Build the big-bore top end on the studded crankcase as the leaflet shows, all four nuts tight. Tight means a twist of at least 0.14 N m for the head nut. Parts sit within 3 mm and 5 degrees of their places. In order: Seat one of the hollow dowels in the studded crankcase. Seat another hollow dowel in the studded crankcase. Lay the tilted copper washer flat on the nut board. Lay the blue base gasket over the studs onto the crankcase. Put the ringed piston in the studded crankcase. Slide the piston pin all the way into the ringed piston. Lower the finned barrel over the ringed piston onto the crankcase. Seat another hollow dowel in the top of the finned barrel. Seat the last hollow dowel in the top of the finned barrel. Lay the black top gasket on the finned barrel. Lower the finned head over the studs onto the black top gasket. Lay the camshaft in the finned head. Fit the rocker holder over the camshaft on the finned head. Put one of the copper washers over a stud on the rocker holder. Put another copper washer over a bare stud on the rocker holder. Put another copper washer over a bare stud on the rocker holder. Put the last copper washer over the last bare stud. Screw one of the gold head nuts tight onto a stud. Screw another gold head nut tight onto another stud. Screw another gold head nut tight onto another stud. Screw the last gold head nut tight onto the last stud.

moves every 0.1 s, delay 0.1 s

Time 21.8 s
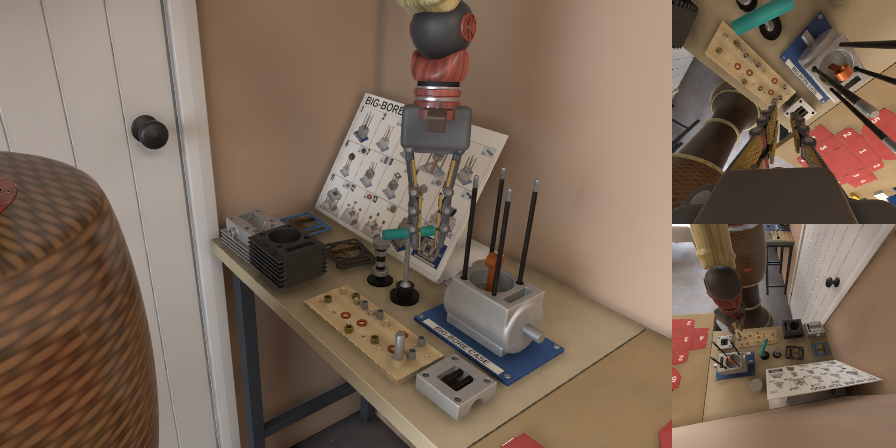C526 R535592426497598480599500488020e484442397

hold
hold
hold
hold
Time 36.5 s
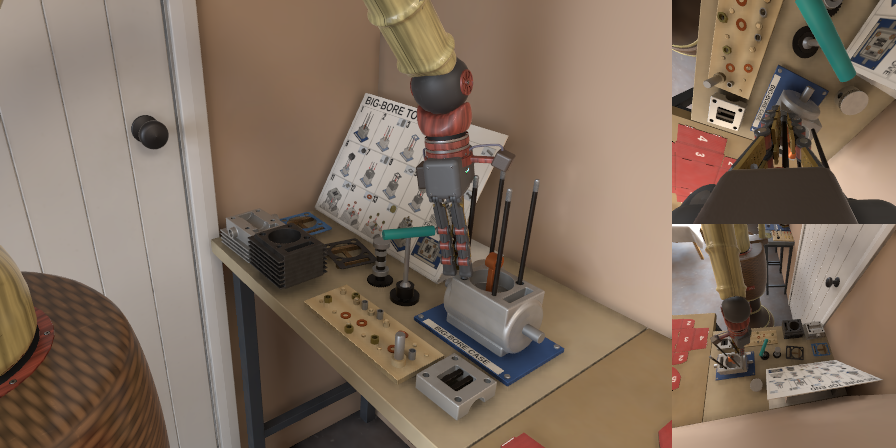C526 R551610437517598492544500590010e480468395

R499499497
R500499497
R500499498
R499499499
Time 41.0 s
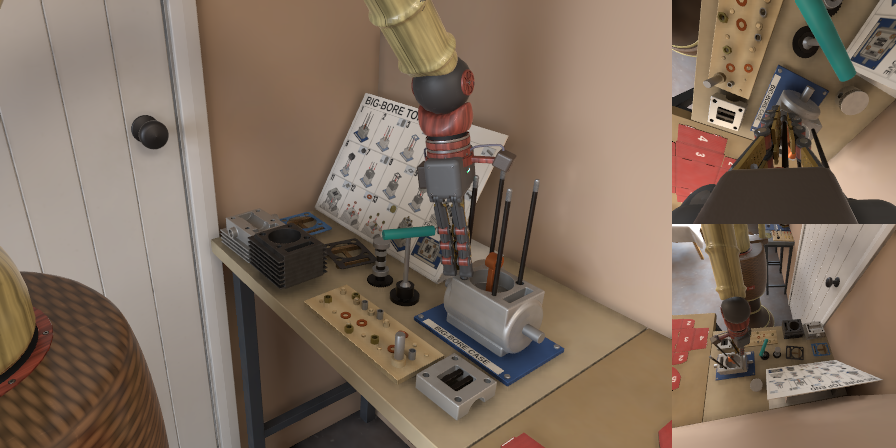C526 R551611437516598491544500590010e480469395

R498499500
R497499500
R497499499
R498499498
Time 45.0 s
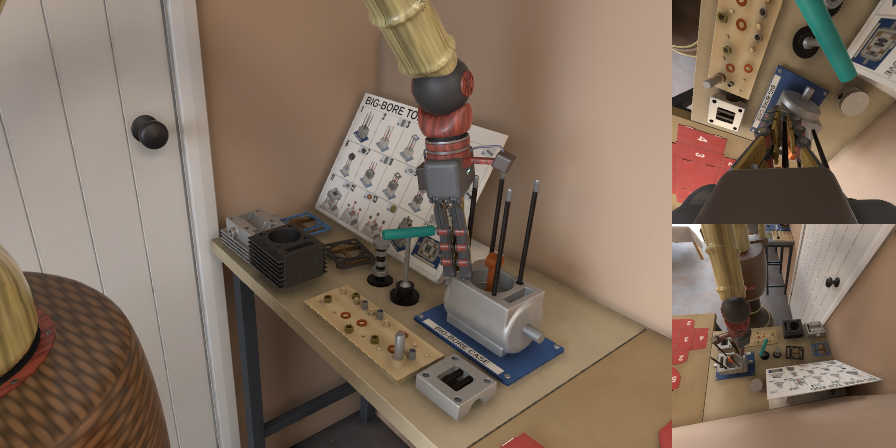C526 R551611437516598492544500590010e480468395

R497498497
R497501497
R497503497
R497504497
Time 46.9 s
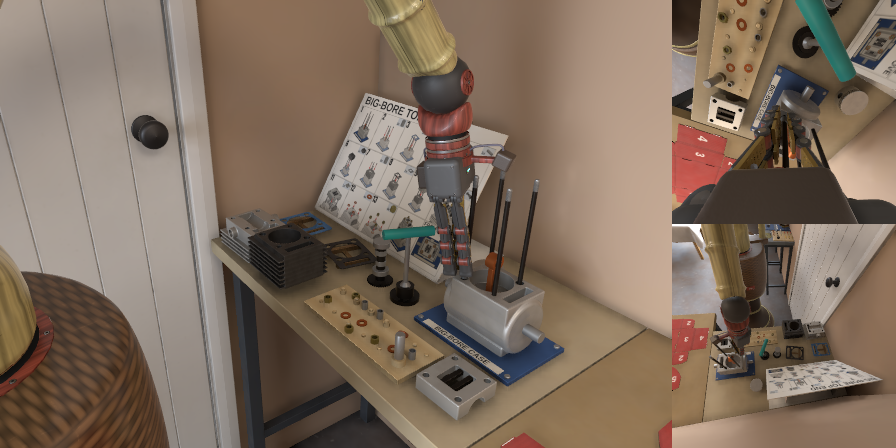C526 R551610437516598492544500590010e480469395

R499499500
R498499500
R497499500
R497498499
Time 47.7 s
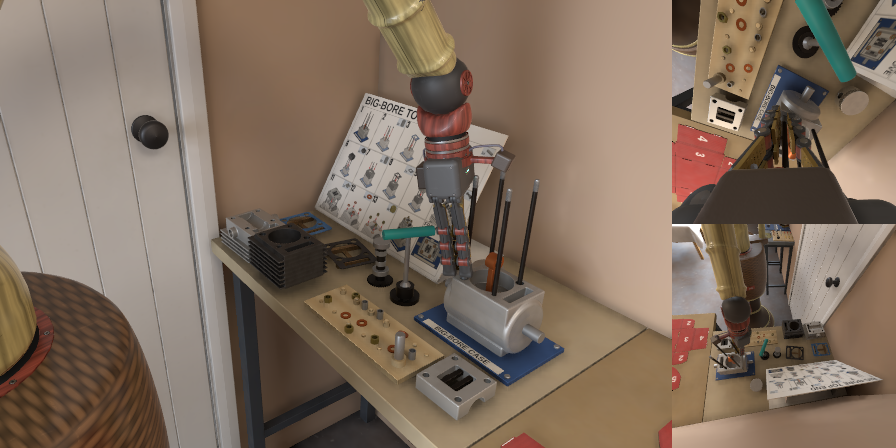C526 R551611437517598492544500590010e480468395

R499499497
R499500498
R498501499
R498501499
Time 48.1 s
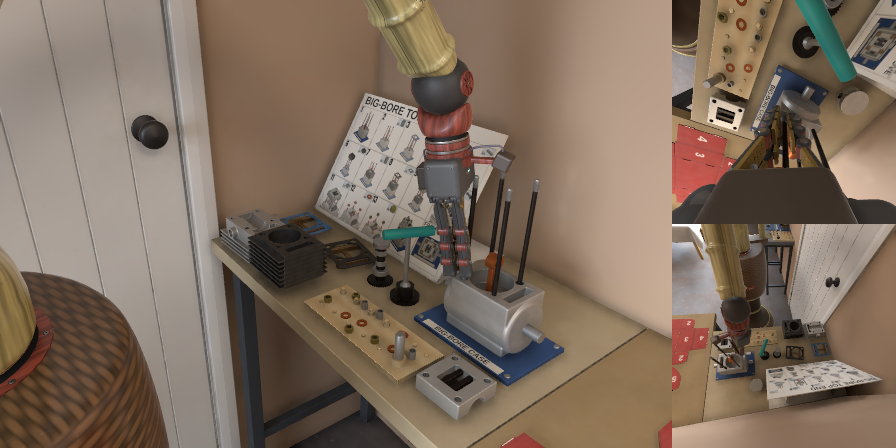C526 R551611437517598492544500590010e480469395

R498502498
R498503498
hold
hold
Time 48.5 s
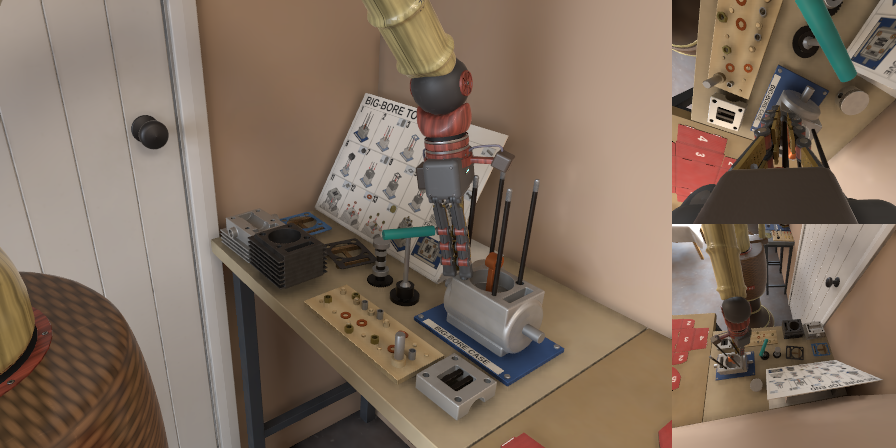C526 R551611437517598491544500590010e480469395

R498500498
R498497498
hold
R498496498
R499497499
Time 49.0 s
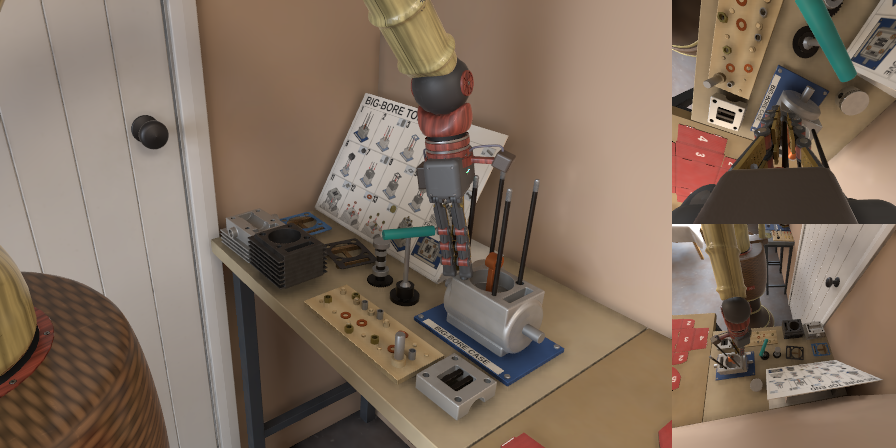C526 R551611437517598491544500590010e480469395

R499497500
hold
R498499500
R497499499
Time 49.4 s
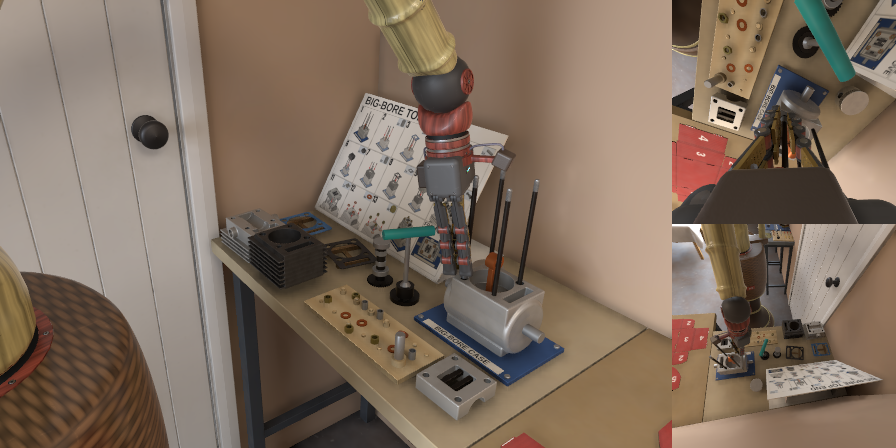C526 R551610437516598491544501590010e480469395

R497499498
R497499497
hold
R498499497
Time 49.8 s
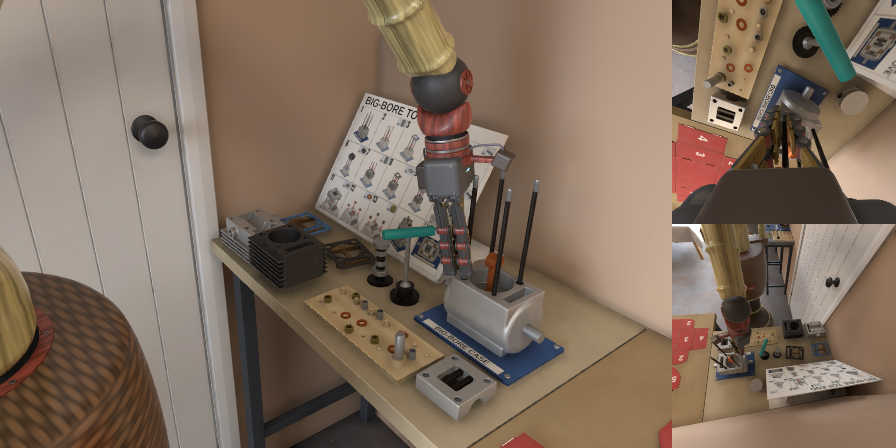C526 R551610437517598492544500590010e480468395

R499499497
hold
R500499498
R500500499
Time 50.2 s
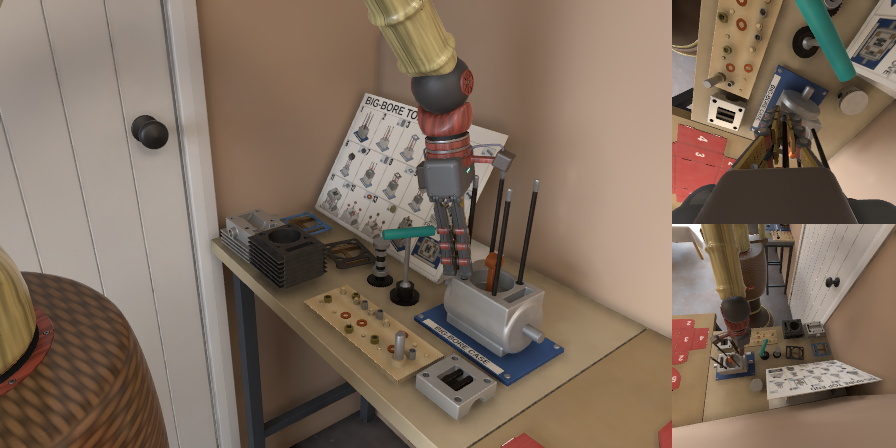C526 R551610437517598492544500590010e480468395

R499500500
R498499500
R497499500
R498499499
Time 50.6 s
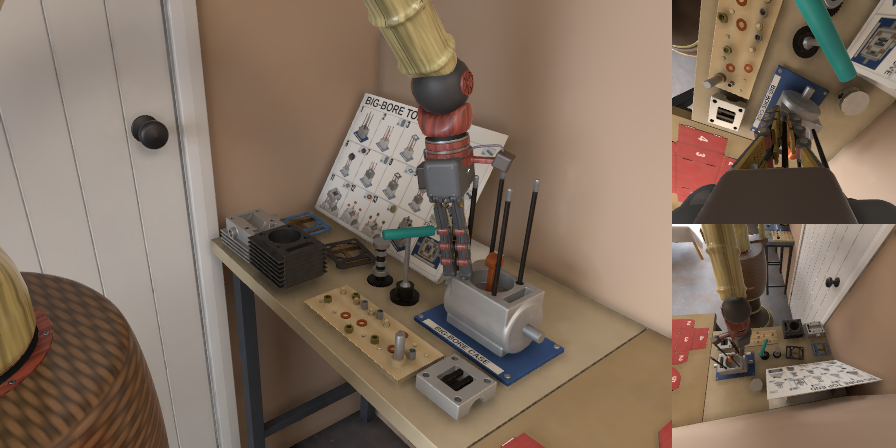C526 R551611437517598491544500590010e480469395

R498500498
R499501498
R498502498
hold
hold
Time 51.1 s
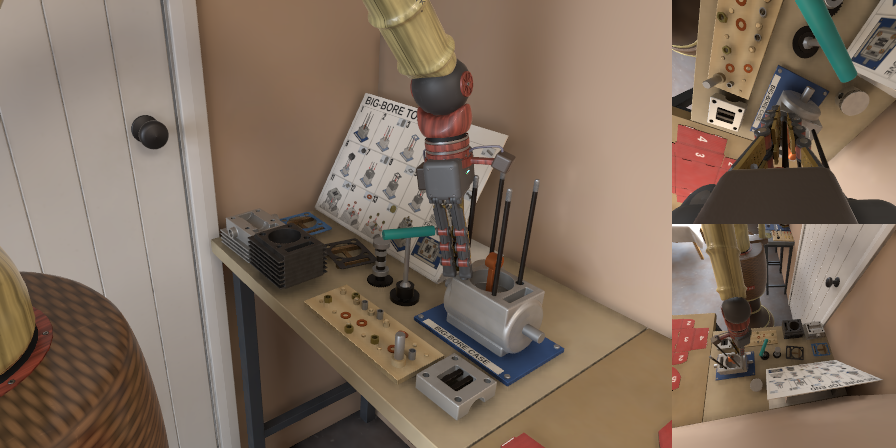C526 R551611437517598492544500590010e480469395

R498499498
R498498498500500500510
R498497498500500500505
hold
hold
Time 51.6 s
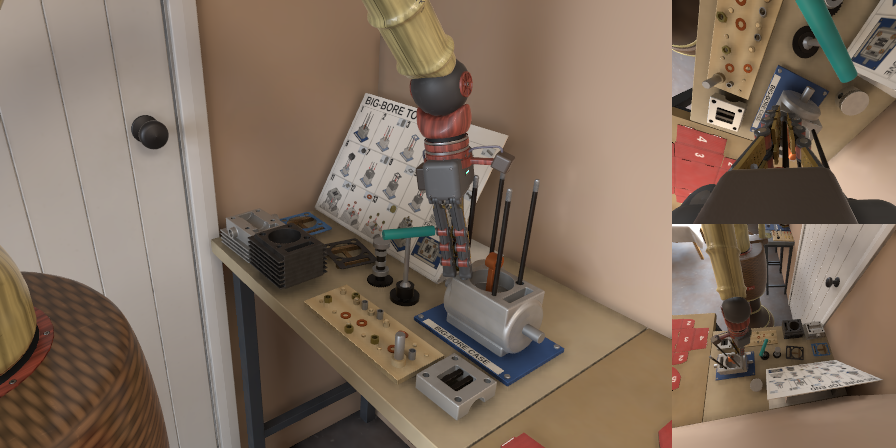C526 R551611437517598492544500590010e480469395

hold
hold
R500498500
R500494500
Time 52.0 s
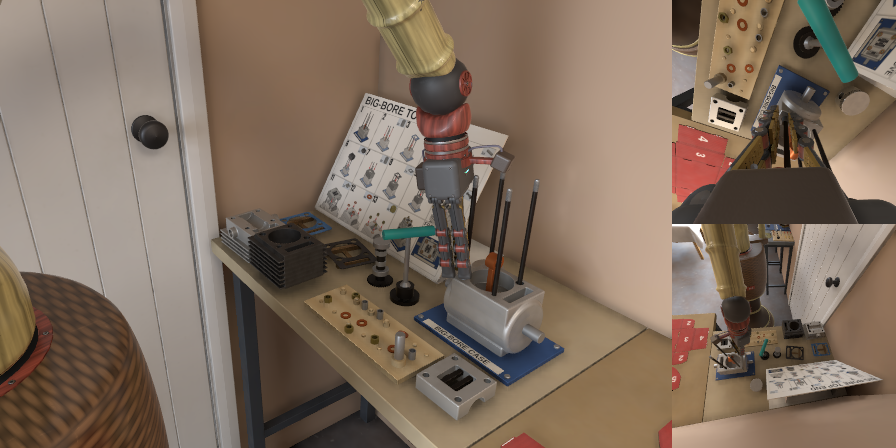C526 R550611437517598492544500590015e480468395

R499490500
R499491499
hold
hold
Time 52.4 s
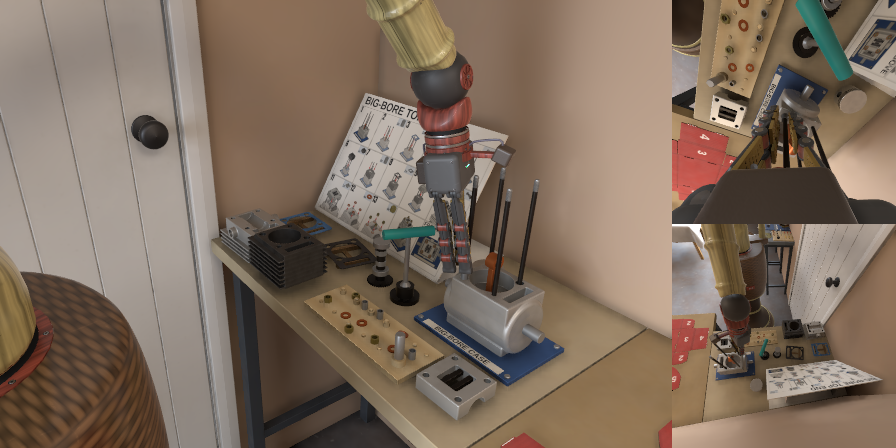C526 R550608437517598492544500590015e479467394

R499499500500500500494
hold
hold
hold
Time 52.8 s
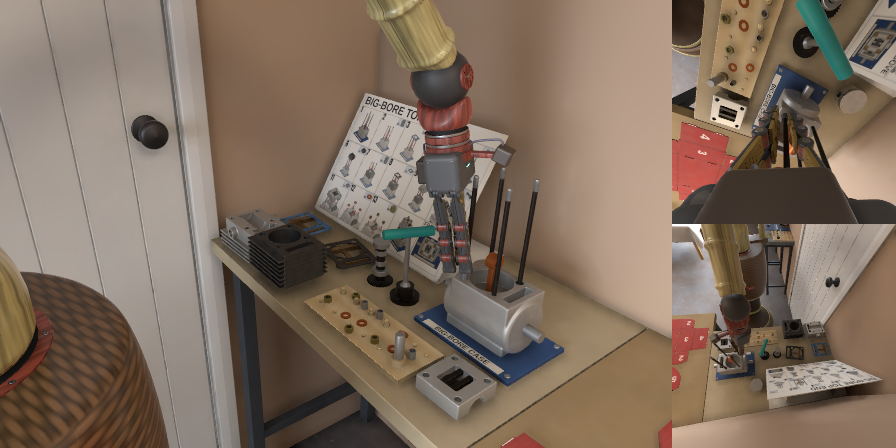C526 R550608437517598491544500590015e479467395

hold
hold
R499499498
R499504498
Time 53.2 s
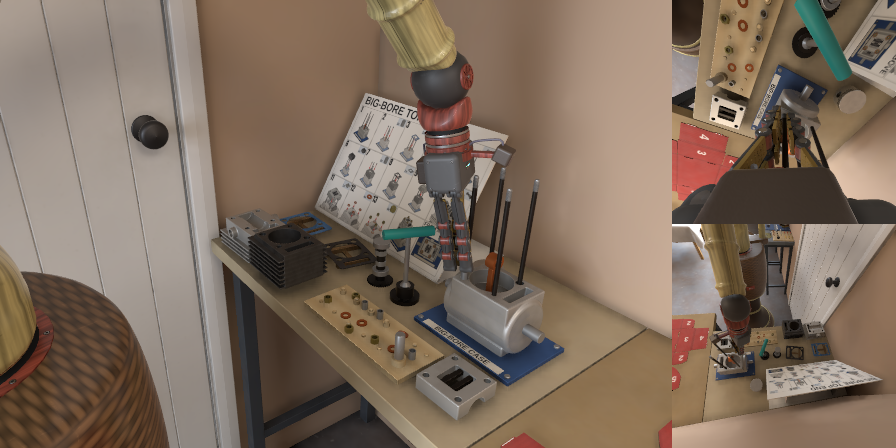C526 R550608437517598492544500590009e479467395

R499510498
R499513498
R498511498
R498509498
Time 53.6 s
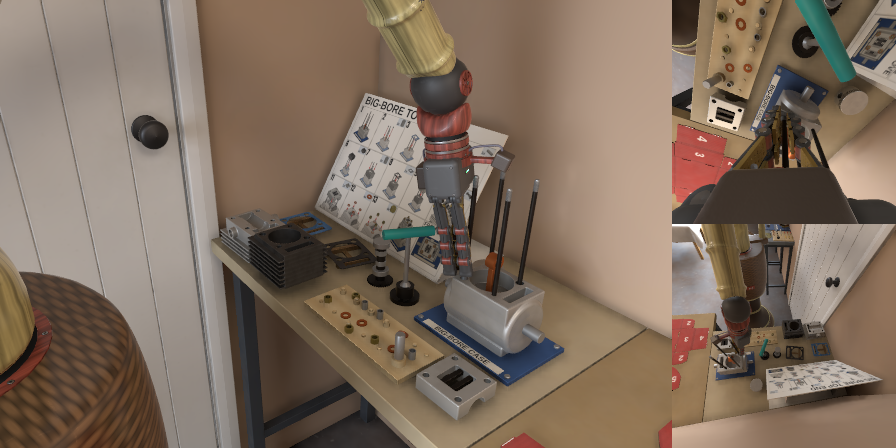C526 R551611437517598492544500590008e480469395

hold
hold
R498502498
R498498498499500501509
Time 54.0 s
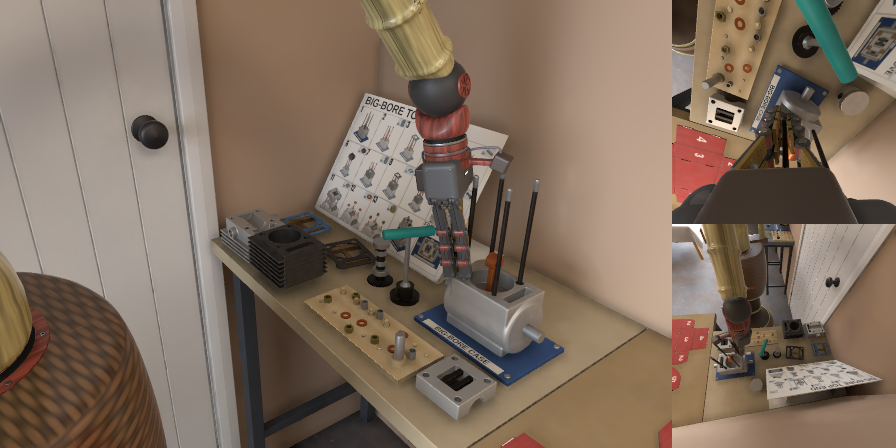C526 R551611437518598492544500590008e480470396

R498497498
hold
R499497498
hold
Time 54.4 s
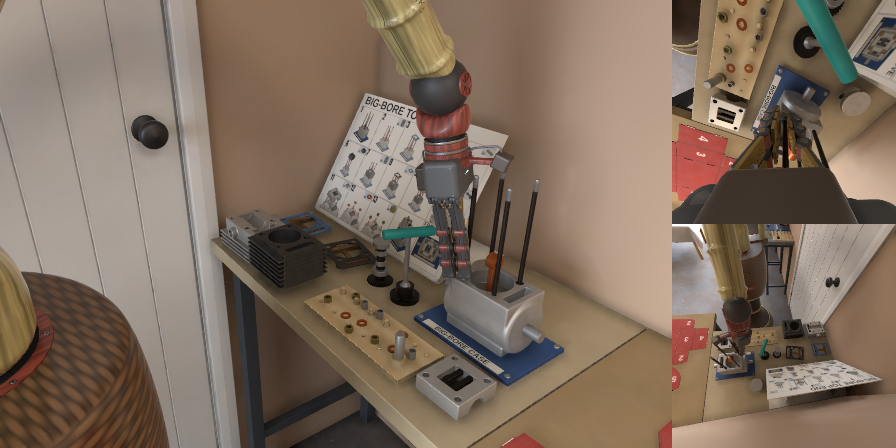C526 R550611437517598491544501590017e480469395

hold
hold
hold
hold
R499486499
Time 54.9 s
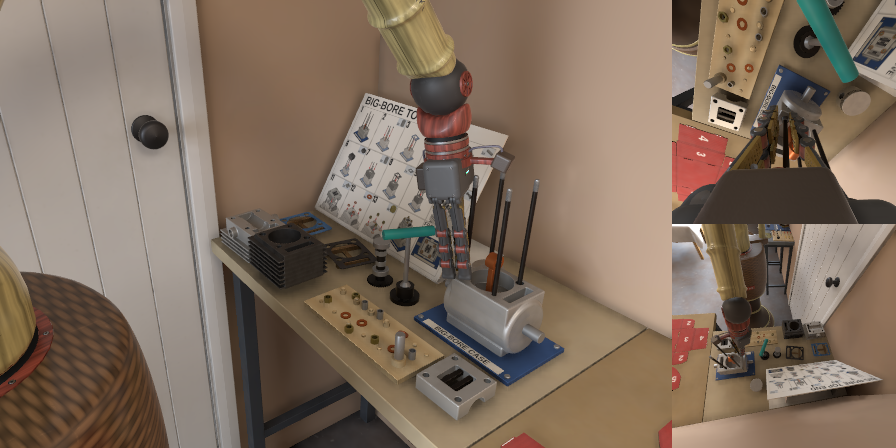C526 R550611437517598491544501590017e480469395

R499473499
R499458500
R498448499
R499439500
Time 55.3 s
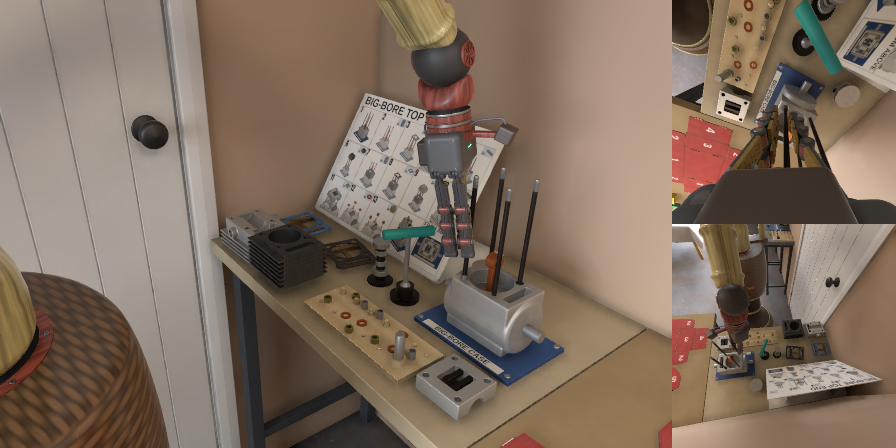C526 R550598437517598491544501590017e477463393

R499436500500501501503
R497437500500502501500
R492443500500506501500
R479464500500521501500
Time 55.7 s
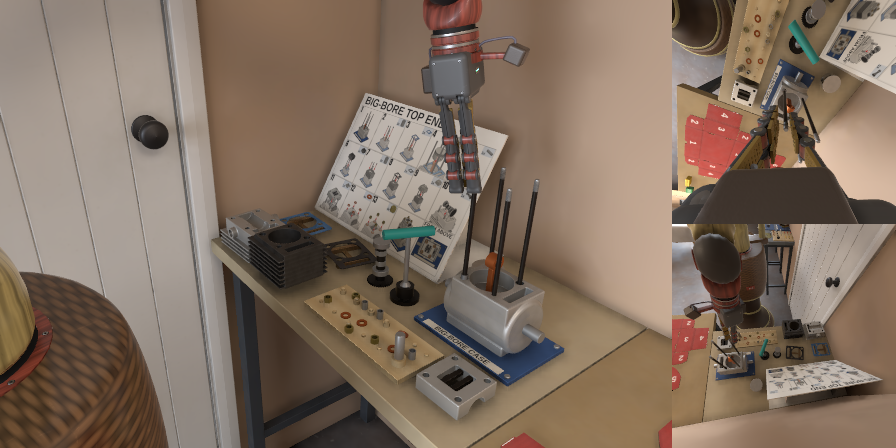C526 R550572437517598491546500589017e469451386

R468486500500538501500
R463499500499547500500
R463501501499549500500
R463506500500548501500
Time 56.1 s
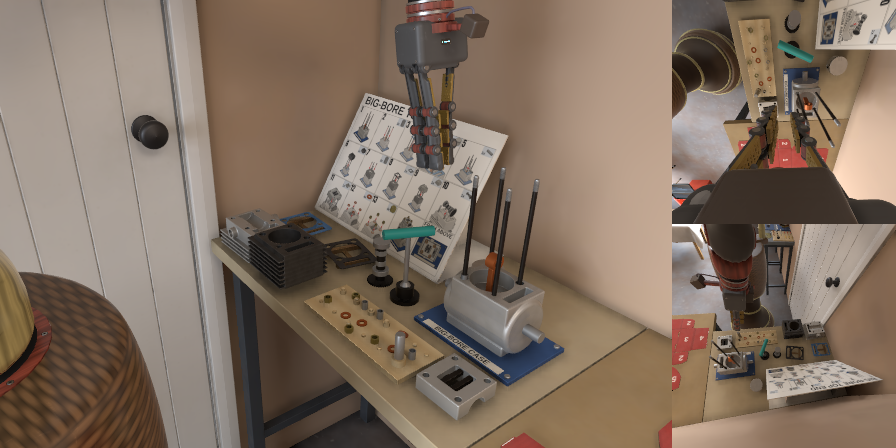C526 R537566437510598484587500550020e463446386

R466512499500548501500
R472520499500548501500
R480528500500548501500
R488533499500548501500
